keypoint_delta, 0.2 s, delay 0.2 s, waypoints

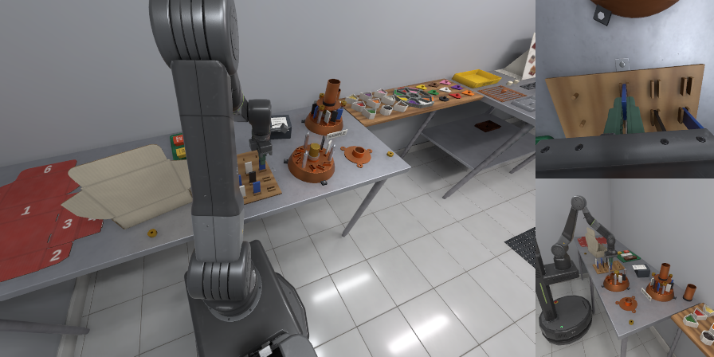R -23 568 581, 0 100 0, 33 0 -94, 5. Base. Head -26 49. Camera 636, 0 76 65, 100 0 0

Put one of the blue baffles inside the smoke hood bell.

R500460500498500504502500496
